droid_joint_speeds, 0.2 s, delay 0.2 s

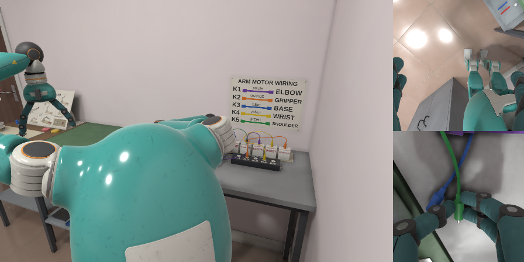R joints 96 -3 109 97 -76 -86 76, 447 -426 836, 0 0 -100, -89 -46 0, 5, tips 0 -12 144, 12 10 146, -12 11 146. L joints 115 82 -61 112 -58 109 -27, 366 244 1179, 0 0 -100, 0 -100 0, 126, tips 0 75 145, 12 -74 147, -12 -74 147. Torso joints 461. Base. Camera -541 104 1453, 85 -39 -36, -42 -91 -1

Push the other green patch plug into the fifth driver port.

[0.14, 0.11, -0.09, 0.18, -0.10, -0.10, 0.39, 1.00, 0.000, 0.000, 0.000, 0.000, 0.000, 0.000, 0.000, 0.000, 0.000, 0.00, -0.01, -0.01, -0.01, -0.01, 0.00, 0.00, 0.00, 0.000, 0.000, 0.000, 0.000, 0.000, 0.000, 0.000, 0.000, 0.000, 0.001, 0.000, 0.000, 0.00]
